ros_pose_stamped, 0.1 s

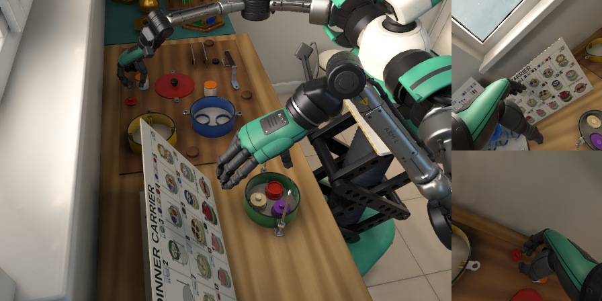R 731 -241 92, -2 1 -100, 97 -24 -3, 20, tips 15 29 124, 24 64 125, 6 64 125, -10 40 66, -21 39 60. L 505 334 316, 0 0 -100, -100 0 0, 96, tips 15 12 123, 21 -106 124, 4 -106 125, -13 -107 122, -28 -104 102. Base. Camera 646 716 802, -15 -66 -74, -98 19 2
right_pose: {position: {x: 0.7309, y: -0.2414, z: 0.0924}, orientation: {x: -0.786, y: -0.618, z: 0.005, w: 0.012}}
right_gripper: {position: 0.0198}
right_thumb: {thumb_x: 0.0152, thumb_y: 0.0292, thumb_z: 0.1239}
right_index: {index_x: 0.0236, index_y: 0.0640, index_z: 0.1251}
right_middle: {middle_x: 0.0061, middle_y: 0.0640, middle_z: 0.1249}
right_ring: {ring_x: -0.0098, ring_y: 0.0400, ring_z: 0.0658}
right_little: {little_x: -0.0210, little_y: 0.0394, little_z: 0.0595}
left_pose: {position: {x: 0.5049, y: 0.3336, z: 0.3159}, orientation: {x: 0.707, y: -0.707, z: 0.000, w: 0.000}}
left_gripper: {position: 0.0960}
left_thumb: {thumb_x: 0.0151, thumb_y: 0.0120, thumb_z: 0.1231}
left_index: {index_x: 0.0211, index_y: -0.1057, index_z: 0.1242}
left_middle: {middle_x: 0.0040, middle_y: -0.1062, middle_z: 0.1253}
left_ring: {ring_x: -0.0125, ring_y: -0.1069, ring_z: 0.1215}
left_little: {little_x: -0.0281, little_y: -0.1044, little_z: 0.1022}
base: {forward: 0.0000, left: 0.0000, turn_left: 0.000}

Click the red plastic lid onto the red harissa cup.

right_pose: {position: {x: 0.7442, y: -0.2664, z: 0.0788}, orientation: {x: -0.803, y: -0.595, z: 0.005, w: 0.009}}
right_gripper: {position: 0.0193}
right_thumb: {thumb_x: 0.0151, thumb_y: 0.0293, thumb_z: 0.1239}
right_middle: {middle_x: 0.0060, middle_y: 0.0635, middle_z: 0.1249}
right_ring: {ring_x: -0.0099, ring_y: 0.0402, ring_z: 0.0656}
right_little: {little_x: -0.0214, little_y: 0.0393, little_z: 0.0588}
left_pose: {position: {x: 0.5048, y: 0.3339, z: 0.3153}, orientation: {x: 0.707, y: -0.707, z: 0.000, w: 0.000}}
base: {forward: -0.0001, left: 0.0000, turn_left: 0.000}
